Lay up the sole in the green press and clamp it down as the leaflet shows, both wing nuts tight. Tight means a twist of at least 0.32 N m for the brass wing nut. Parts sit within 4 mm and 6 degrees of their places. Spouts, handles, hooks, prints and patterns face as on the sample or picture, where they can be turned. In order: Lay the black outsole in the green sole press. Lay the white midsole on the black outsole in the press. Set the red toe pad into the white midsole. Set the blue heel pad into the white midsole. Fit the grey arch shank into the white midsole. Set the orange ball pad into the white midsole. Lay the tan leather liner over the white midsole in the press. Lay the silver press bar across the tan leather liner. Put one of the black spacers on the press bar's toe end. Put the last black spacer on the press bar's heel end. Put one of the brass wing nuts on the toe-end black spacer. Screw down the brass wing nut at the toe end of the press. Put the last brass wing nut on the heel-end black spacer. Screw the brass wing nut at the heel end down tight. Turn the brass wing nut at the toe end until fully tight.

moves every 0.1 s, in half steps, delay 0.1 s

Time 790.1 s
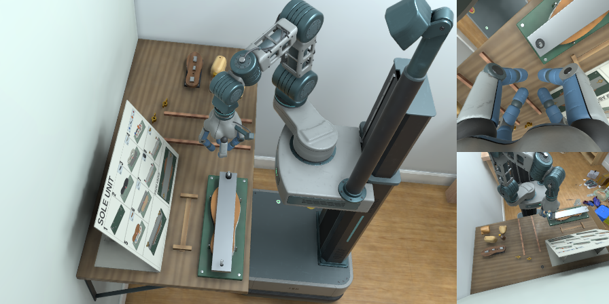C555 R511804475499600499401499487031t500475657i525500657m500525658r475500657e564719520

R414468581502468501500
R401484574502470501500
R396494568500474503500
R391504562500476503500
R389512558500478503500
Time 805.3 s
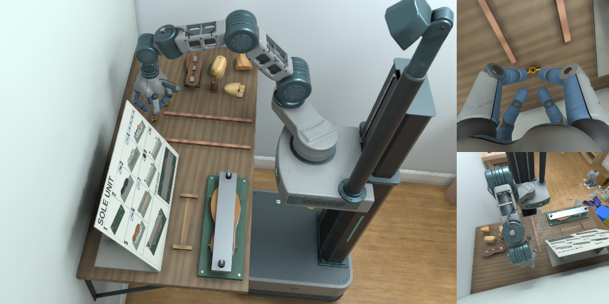C555 R455824526500600500405500467031t500475657i525500657m500525658r475500657e524737526

R498550499e489522502
R500550500500502500500
R500540500
R500530500
R500520500
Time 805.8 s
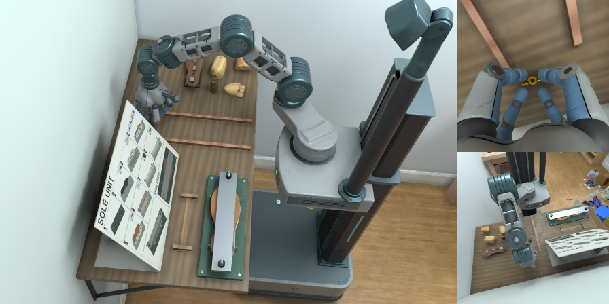C555 R454836526500600500405500469031t500475657i525500657m500525658r475500657e521742527

R500514500
R500506500
R500502500
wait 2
Rt500511500i488500500m500488500r511500500
hold
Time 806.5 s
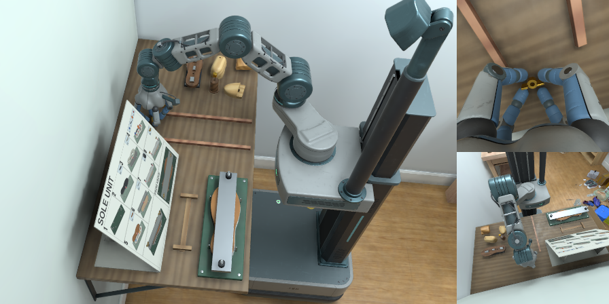C555 R454838526500600500405500469030t500475657i525500657m500525657r475500657e520743527

Rt500512500i488500500m500488500r511500500
Rt500502499i496500498m500496498r504500498
Rt500505495i490500493m500489493r510500493
Rt500510493i484500489m500483489r517500489
hold
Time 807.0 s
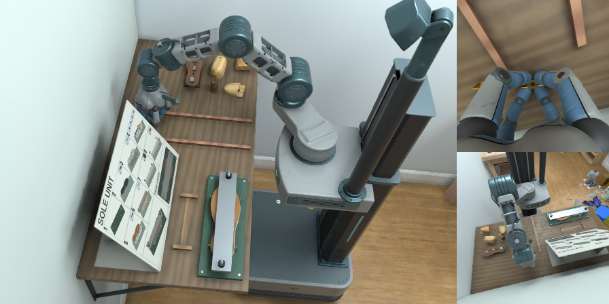C555 R454838526500600500405500469014t500483657i516500658m500516658r483500657e520743527

hold
R500486500
R502472497500498500500
R512456487502492501500
R528446471500484500500
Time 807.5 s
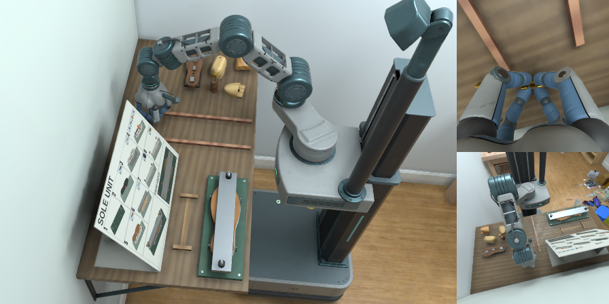C555 R455836526500600500405500468012t500484656i515500656m500515657r484500656e521741527

R549442449500474500500
R568446433500464500500
R579448422501456498500
R584448418501454498500
R587456415500452497500
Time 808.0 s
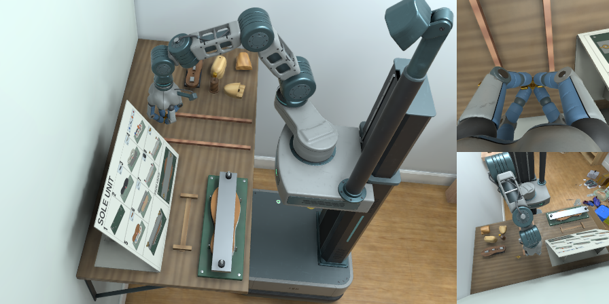C555 R468822512499600500417499444012t500484656i515500656m500515657r484500656e535730522

R589464412500450497500
R590476410498448499500
R591486408498448499500
R591496408500448497500
R591502408500448497500
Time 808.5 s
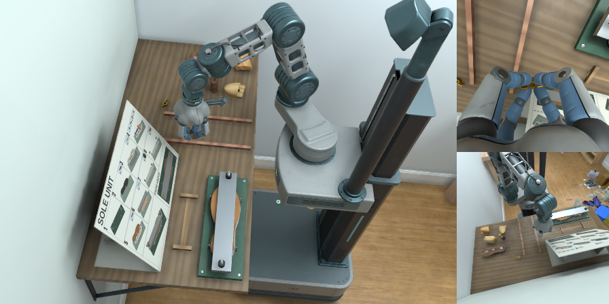C555 R492813489499600500450500413012t500484656i515500656m500515657r484500656e553722518

R590508410500450497500
R584510415498454499500e520500483
R572512429498460499500
R558512444498468499500
R539510459498478499500i486500492m499484490
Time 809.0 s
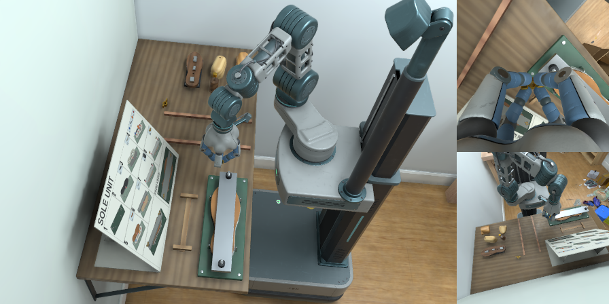C555 R515815466499600500491500400012t500484656i515500656m500515657r484500656e560720514

R524506473501486498500
R514502488
R504500495498498499500
Rm499484491
R499500502
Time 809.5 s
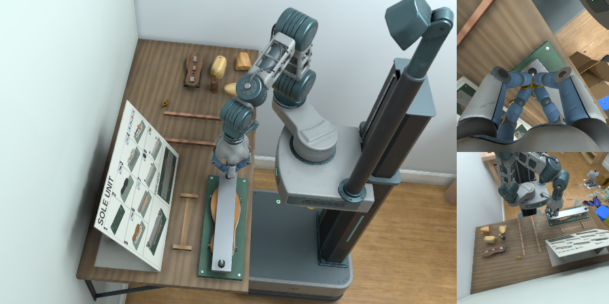C555 R521817460500600500503500400012t500484656i515500656m500515656r484500656e560720512

hold
R499502502
R499506502
R499510502t500508496i486500493m499484492
R500510500m499484492
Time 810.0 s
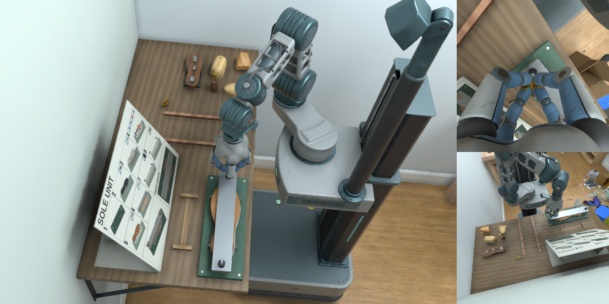C555 R521817460500600500503500400012t500484656i515500656m500515656r484500656e560720512

R500510500m499484492
R500510500m499484491
R500510500m499484491
R500510500m499484491
R498510499m499484491
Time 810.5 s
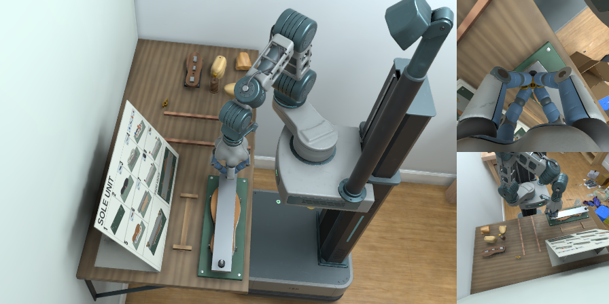C555 R521820460500600500503500400012t500484656i515500656m500515657r484500656e559721511

R498510499m499484491
R498508499m499484491
R500500500m499484491
R498500499i485499492m499484491
Ri485499492m499484491
Ri485499492m499484491
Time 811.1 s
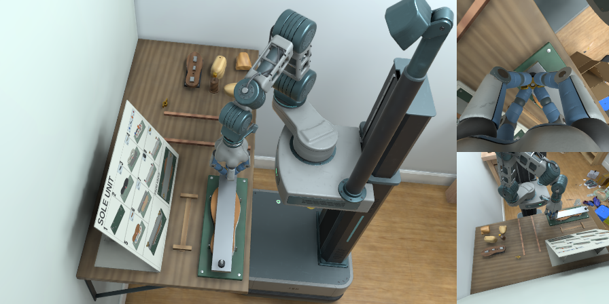C555 R521821460500600500503500400012t500484656i516500657m500515656r484500656e559721511

Ri485499492m499484491
Ri485499492m499484491r515499491
Ri485499492m499484491r515499491
R498500499500516500500i485499492m499484492r515499492
R498500499500538500500i485499492m499484492r515499492
R498500499500566500500i485499492m499484492r515499492
R498500499500590500500i485499492m499484491r515499492
R498500499500602500500i485499492m499484491r515499492
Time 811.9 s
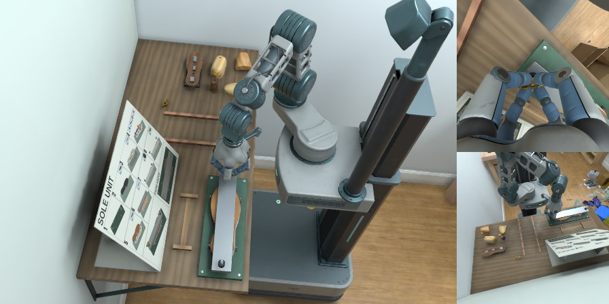C555 R521821460500600500477500403012t500484656i516500657m500515657r484500656e559721511

R498500499500604500500i485499492m499484491r516499492
R497500500500604500500i485499492m499484491r516499492
R497500500500604500500i485499492m499484491r516499491e508506499
R498500499500604500500i485499492m499484491r516499491
R498500499500606500500i485499492m499485491r516499491
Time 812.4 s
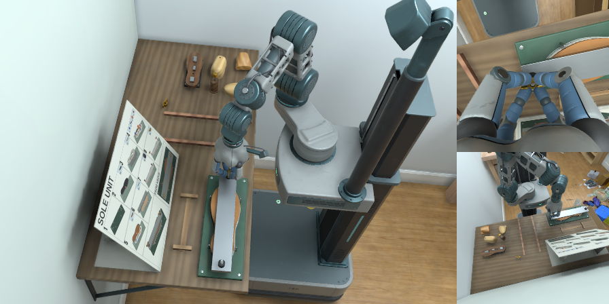C555 R521821460500600500408500460012t500484656i516500657m500515657r484500656e560722510

R498500499500604500500i485499492m499484491r516499491
R498500499500602500500i486499492m499485491r516499491
R498500499500586500500i486499492m499484491r516499491
R498500499500564500500i486499492m499484491r516499491
R500500500499538502500i486499492m499484491r516499491
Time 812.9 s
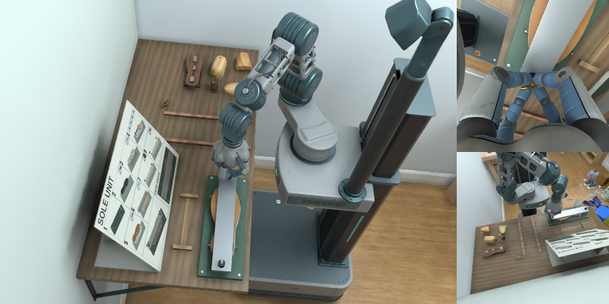C555 R521822460500600500412500548012t500484656i515500656m500515656r484500656e560723510

Ri486499493m499484492r516499491
R500500500500502500500i486499493m498484492r516499491
Ri486499492m498484491r516499491
Ri486499492m498484491r516499491
Rt500505498i491499496m499490495r510499495
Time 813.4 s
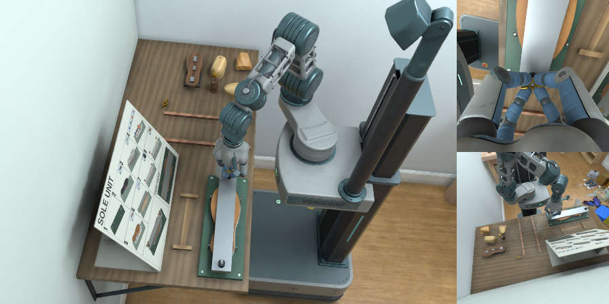C555 R521822460500600500421500562012t500484656i515500656m500516657r484500656e561723510

Rt500501499i499500499m500498499r502500499
Rt500498500i502500500m500502500r498500500
Rt500496500i504500500m500504500r496500500
Rt500492500i509500500m500509500r492500500
Rt500483501i519500500m500518500r482500500
Rt500486501i516500501m500515501r485500501
Ri510500501r490500501
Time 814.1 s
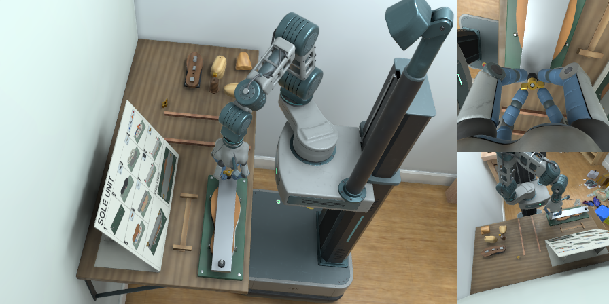C555 R521822460500600500421500562038t500471657i528500657m500528657r471500657e561723510

hold
Rm500501500
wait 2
R497496483500492500500
R498492466500482500500
R505496459500472500500
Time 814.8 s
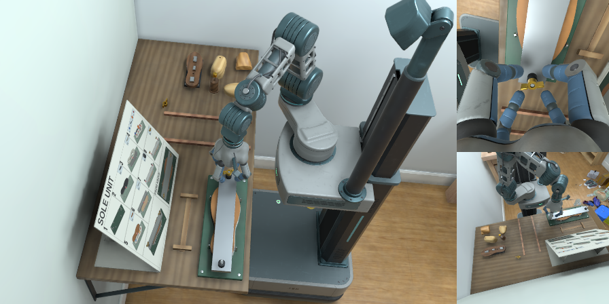C555 R520821459500600500420500560049t500466657i534500658m500534658r465500657e560723509

R512498459500468500500
R503500455500468500500r503500499
R485500452500468500500
R467500471500468500500r505500499
R456500495499468502500r506500499
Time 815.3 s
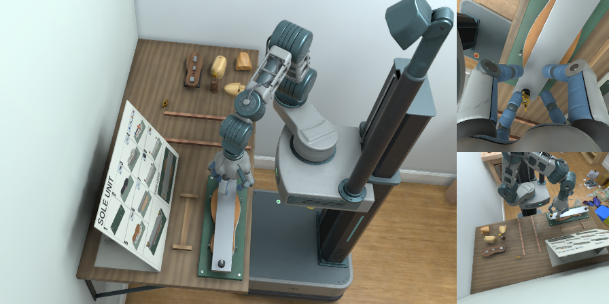C555 R520821448500600501407500536049t500466657i534500658m500534658r461500658e555724502

R465500524499468502500r506500499
R484502545500468500500r503500499
R512502551500468500500
R537502547500468500500r497500501
R557500524500468500500r495500502
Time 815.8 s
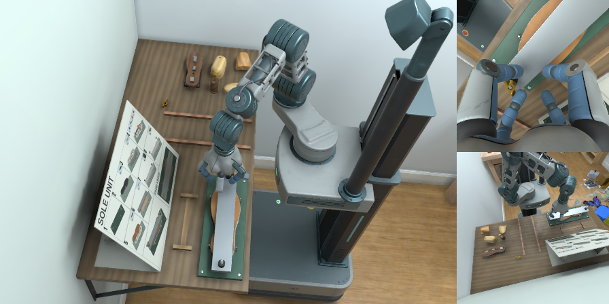C555 R515821454500600500400500507049t500466657i534500658m500534658r471500656e555724505

R562500500500468500500r494500502
R553500472501466498500r494500501
R534500453501468498500
R505502449500468500500
R481502459498468499500r503500500
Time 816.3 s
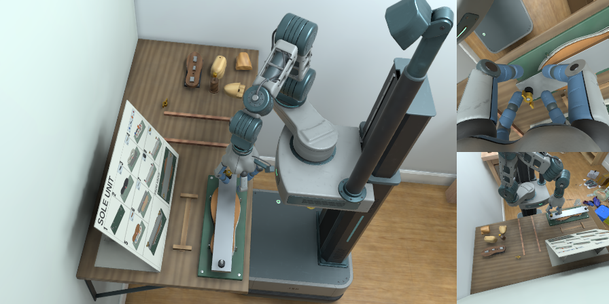C555 R528821451500600501404500474049t500466657i534500658m500534658r460500658e558722505

R461500482498468499500r505500499
R451500509500468500500
R466500537500468500500r501500500
R487500555500466500500
R515502558500468500500r497500501
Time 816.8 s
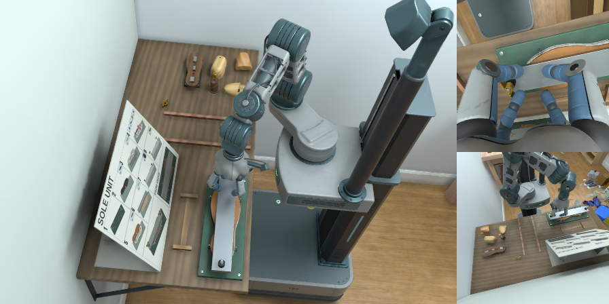C555 R520821450500600500414500449049t500466657i534500658m500534658r469500656e555723504

R538502550500468500500r496500502
R556500526500468500500r495500502
R560500499500468500500r496500501
R546502474500468500500
R525502459501468498500r502500499
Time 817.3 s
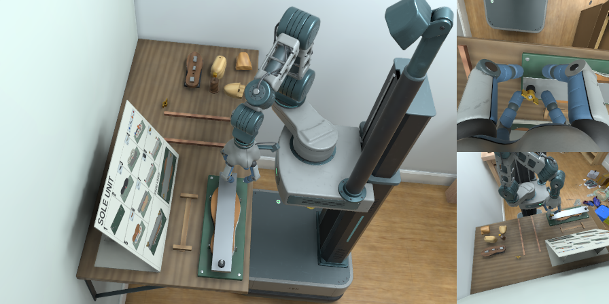C555 R530821459500600500433499426050t500466657i534500658m500535658r462500659e562720513

R496500458501468498500r505500499
R468500462498466499500r505500499
R452500487498466499500r503500499
R450500518500468500500
R464500546499468502500
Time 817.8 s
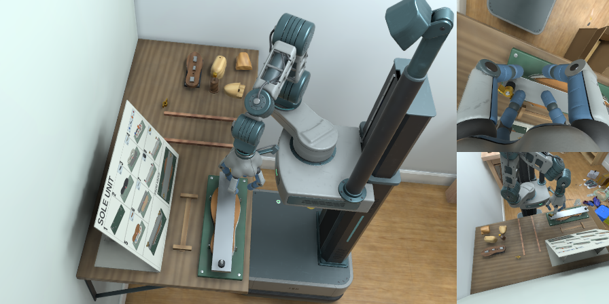C555 R528821451501600500458500409050t500466657i534500658m500535658r468500657e557721507

R485502561499468502500r496500501
R512502561500468500500r495500502
R538500550500468500500r495500502
R552500523502468501500r497500501
R551500498502468501500
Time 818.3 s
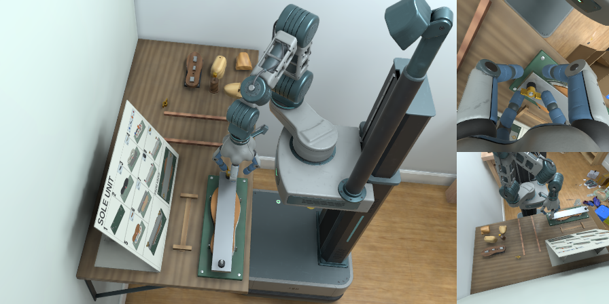C555 R527821464500600499487499401050t500466657i534500658m500535658r464500658e562719516

R533500472501468498500r502500499
R513500458501468498500r505500499
R484500454498466499500r505500499
R460502471498466499500
R456500495498466499500
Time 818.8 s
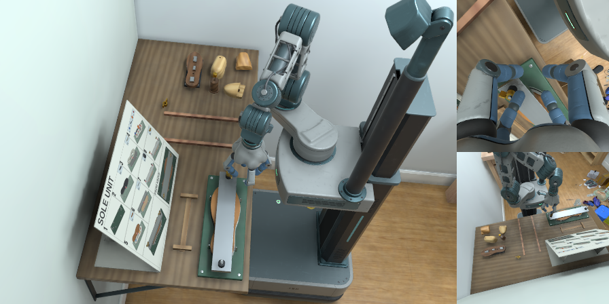C555 R533822459500600500517501401050t500466657i534500658m500535658r468500657e561719514

R465500514500468500500r496500501
R476500520500472500500r495500501
R484500515500478500500r495500501
R495492504500488500500r495500501
R503484492r495500501
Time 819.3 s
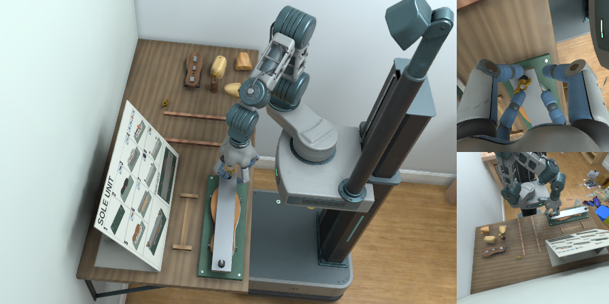C555 R525822460501600500543500410050t500466657i534500658m500535658r467500657e558719512

R504488491
R501496496r500500501
Rr502500500
hold
hold
R500488500
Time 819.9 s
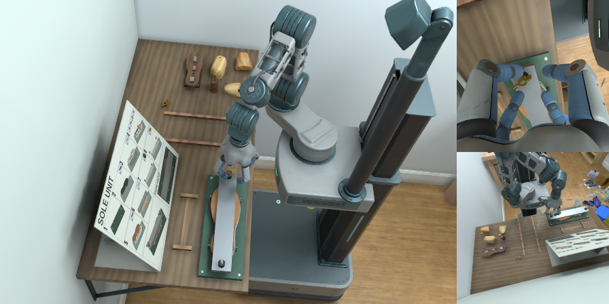C555 R526819459501600500544500410050t500466657i534500658m500535658r465500658e559719513

R498474503
R488468516499498502500
R474470536
R455486561500496500500
R440504582t500505500i495500500m500495500r506500500
